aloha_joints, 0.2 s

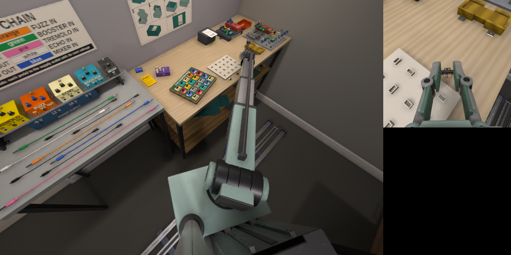R joints 32 83 195 195 11 -27 163, 933 -533 71, 74 -37 -56, -41 -91 6, 20. Torso joints 687. Base. Camera 18 152 790, 47 -13 -87, -27 -96 0
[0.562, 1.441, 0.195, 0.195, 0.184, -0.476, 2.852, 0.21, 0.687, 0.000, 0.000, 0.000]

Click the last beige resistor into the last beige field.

[0.518, 1.499, 0.187, 0.187, 0.095, -0.677, 2.828, 0.00, 0.687, 0.000, 0.000, 0.000]
